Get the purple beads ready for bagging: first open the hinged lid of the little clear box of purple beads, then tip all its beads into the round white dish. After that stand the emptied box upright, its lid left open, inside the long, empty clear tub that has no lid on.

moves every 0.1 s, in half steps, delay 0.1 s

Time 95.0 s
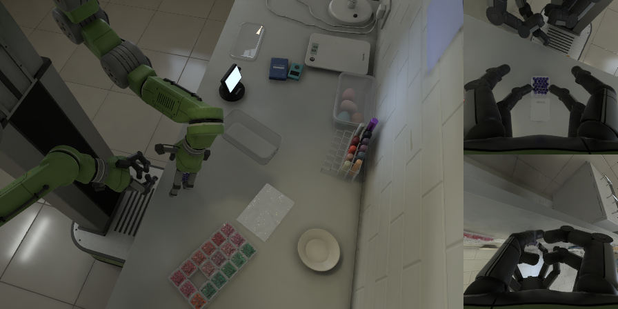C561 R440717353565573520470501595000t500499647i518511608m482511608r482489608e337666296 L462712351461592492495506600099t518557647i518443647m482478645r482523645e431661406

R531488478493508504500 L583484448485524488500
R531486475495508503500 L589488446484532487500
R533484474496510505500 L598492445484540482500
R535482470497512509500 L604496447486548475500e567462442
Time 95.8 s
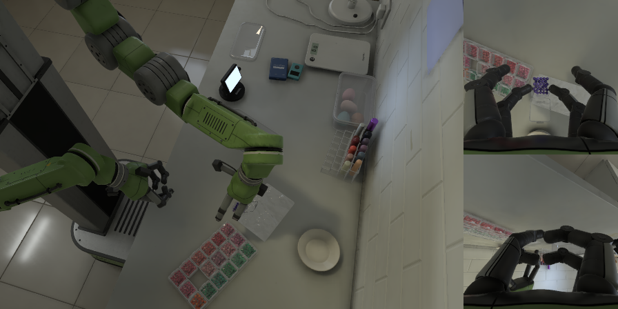C561 R454710339560580508483503599000t500499647i518511608m482511608r482489608e342673324 L503709328481598493550516585099t518557647i518443647m482478645r482523645e459647382

R531478460502514503500 L605490446490518463500
R532478458502514503500 L605486446488512463500
R529476457501514502500 L605484448487510461500
R524478460499514503500 L594484458488506463500
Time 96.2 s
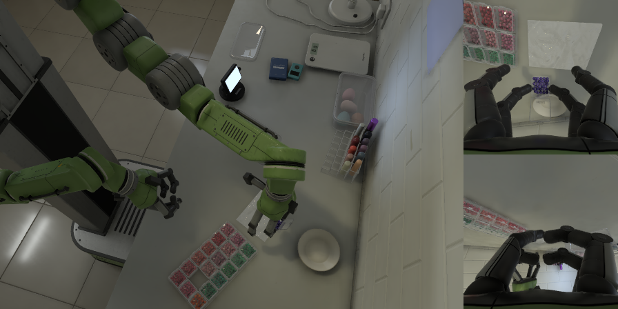C561 R461706330558581504493500600000t500499647i518511608m482511608r482489608e351676331 L526707316503599488564507577099t518557647i518443647m482478645r482523645e468639374

R520480468498512501500 L576486467488502470500
R510488482500508500500 L545490480492500481500
hold
hold
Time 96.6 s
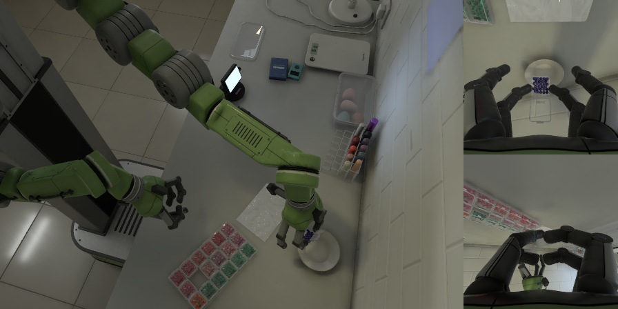C561 R464703324557582500500500600000t500499647i518511608m482511608r482489608e356677333 L540705310519597483566500575099t518557647i518443647m482478645r482523645e470635372

L498498501498500497500
L498498501
hold
Re521538499
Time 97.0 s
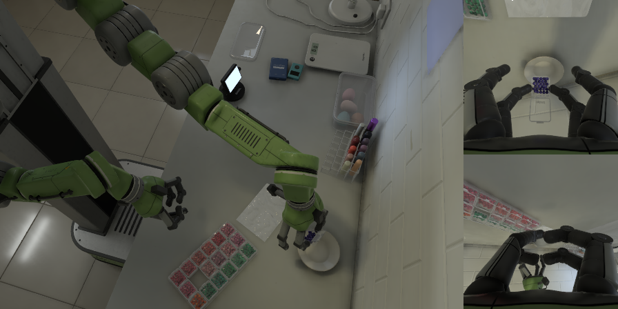C561 R464703324557582500500500600000t500499647i518511608m482511608r482489608e356677333 L540705310520596482566500575099t518557647i518443647m482478645r482523645e470637372

Re521538499
hold
hold
R498498504 L496496505
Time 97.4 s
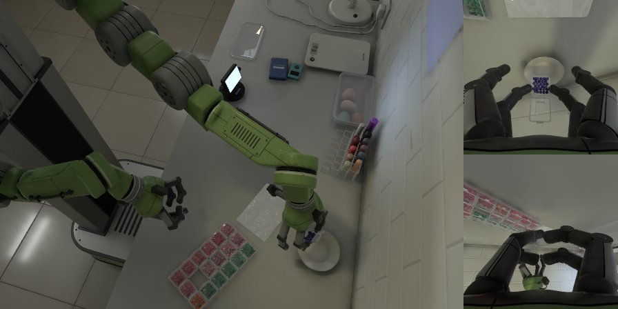C561 R464703324557582500500500600000t500499647i518511608m482511608r482489608e356677333 L540705310521596482566500575099t518557647i518443647m482478645r482523645e470637372

hold
L498498504
hold
Re521538499
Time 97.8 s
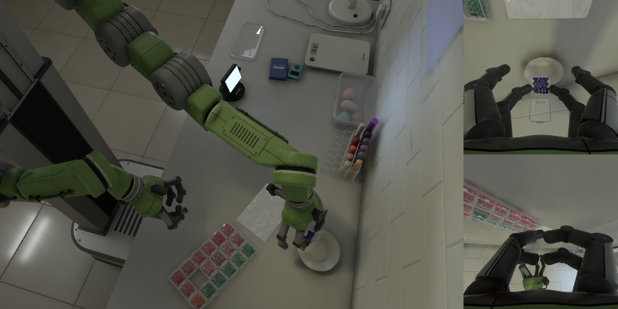C561 R464703324557582499500500600000t500499647i518511608m482511608r482489608e356677332 L540705310521596482566500575099t518557647i518443647m482478645r482523645e469637373

hold
hold
L509508496496500493500
L523520487491500487500
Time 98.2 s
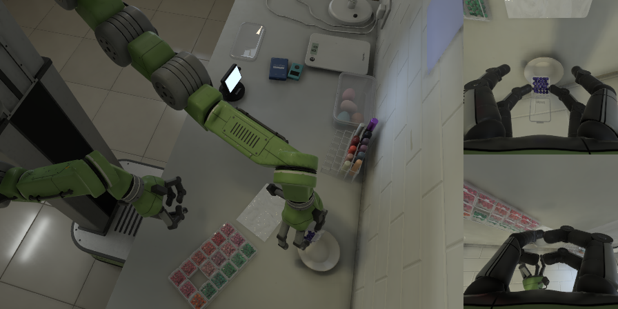C561 R464703324557582500500500600000t500499647i518511608m482511608r482489608e356677332 L540705310521596482566500575099t518557647i518443647m482478645r482523645e469638373

L533530481486500478500
L536532479481500472500
L530528483479498468500
L521520489476496468500
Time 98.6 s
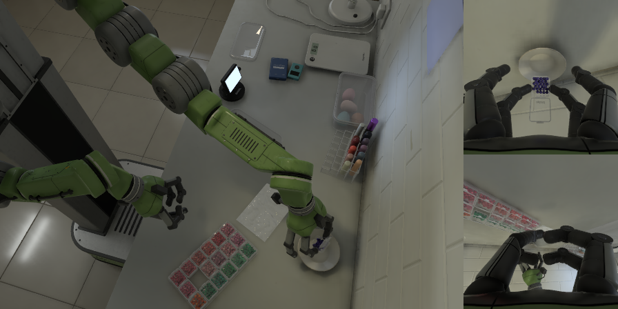C561 R464703324557582500500500600000t500499647i518511608m482511608r482489608e356677332 L547711305536589472566497575099t518557647i518443647m482478645r482523645e467646375

L509510496476492470500
L500504500475490473500
L495500503474490474500
L493500504475490476500
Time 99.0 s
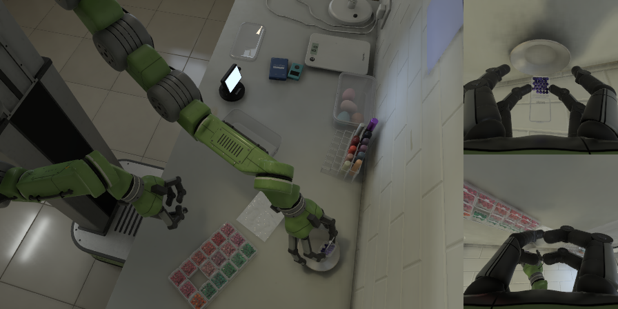C561 R464703324557582500500500600000t500499647i518511608m482511608r482489608e356677332 L550713304554575461561497579099t518557647i518443647m482478645r482523645e458662381

L493500504477492476500
L495500503480492477500
L497500502483494478500
L497500502485494477500
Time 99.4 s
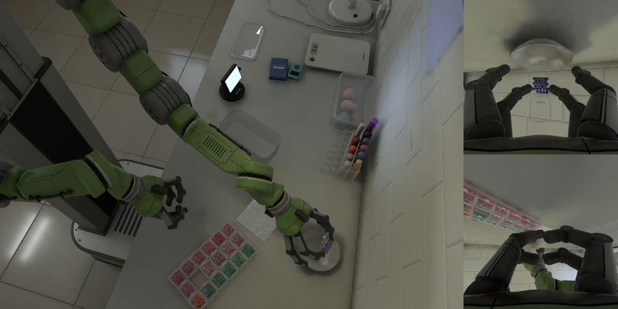C561 R464703324557582500500500600000t500499647i518511608m482511608r482489608e356677332 L550713304567559455555500583099t518557647i518443647m482478645r482523645e451671386

L495502503486494478500
L495500503486494478500
L497496502488498474500
L497492502493502471500
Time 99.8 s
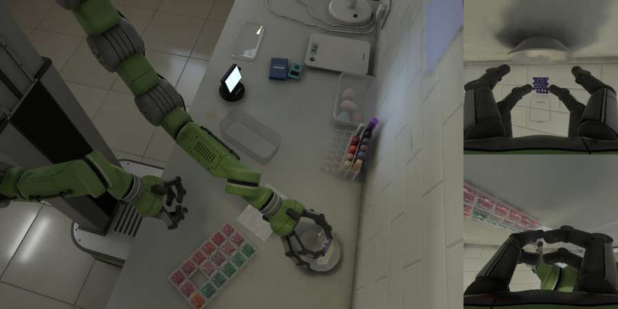C561 R464703324557582500500500600000t500499647i518511608m482511608r482489608e356677332 L549713304577542453552500585099t518557647i518443647m482478645r482523645e447676389

L497486502496504469500
L495482503498504471500
L495482503495504474500
L497482502496502479500
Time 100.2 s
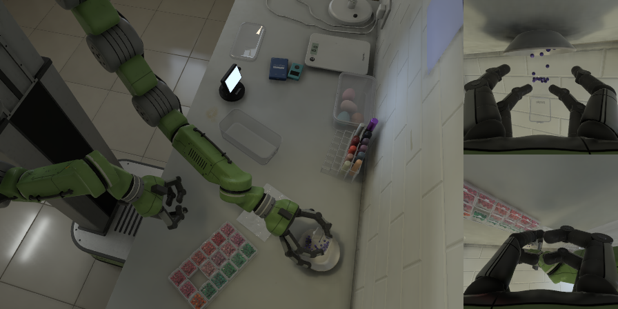C561 R464703324557582500500500600000t500499647i518511608m482511608r482489608e356677332 L549710304583524449554491584099t518557647i518443647m482478645r482523645e444679390

L497490502498502487500
hold
hold
hold
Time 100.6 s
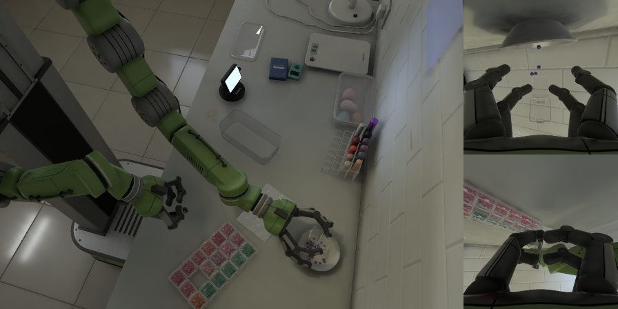C561 R464703324557582500500500600000t500499647i518511608m482511608r482489608e356677332 L549708304584517448554488583099t518557647i518443647m482478645r482523645e444679391

hold
hold
hold
hold
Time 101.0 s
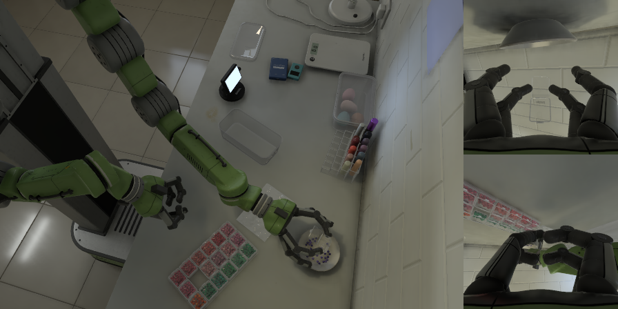C561 R464703324557582500500500600000t500499647i518511608m482511608r482489608e356677332 L549708304584517448554488583099t518557647i518443647m482478645r482523645e444679391

hold
hold
hold
hold
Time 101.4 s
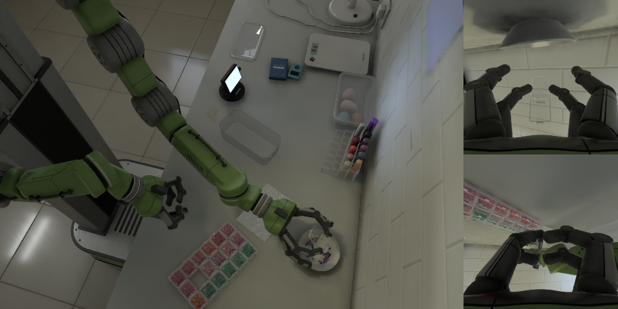C561 R464703324557582500500500600000t500499647i518511608m482511608r482489608e356677332 L549708304584517448554488583099t518557647i518443647m482478645r482523645e444679391

L497496507498496501500
L490492525493484504500
L483486547489472512500
L478480572486466526500
